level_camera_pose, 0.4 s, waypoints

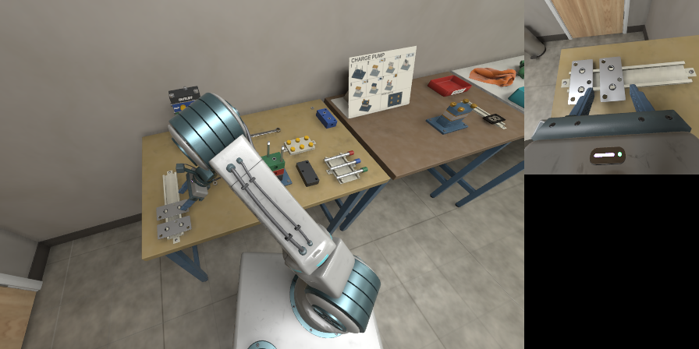R -297 672 382, -67 71 -23, -32 0 95, 66. Base. Camera 734, 0 80 59, 100 0 0
R426668345433571477468500595066 B500500500

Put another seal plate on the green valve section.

R426678345433571477468500595066
